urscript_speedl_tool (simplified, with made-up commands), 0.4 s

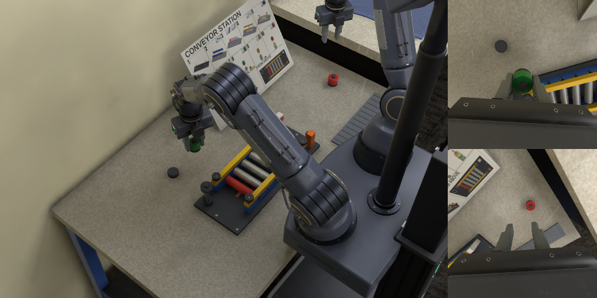R 311 1231 1480, 0 100 0, 96 0 28, 34. L -130 1301 1092, 0 100 0, 89 1 46, 35. Base. Camera 1447, -3 77 64, 100 3 0

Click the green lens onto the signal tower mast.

right: speedl(in_tool([0.003, 0.000, 0.002, 0.00, 0.00, 0.00]), a=5)
right: rq_move(177)
left: speedl(in_tool([0.002, 0.002, 0.002, -0.01, 0.00, 0.00]), a=5)
left: rq_move(255)
set_base([-0.080, 0.043, 0.000])
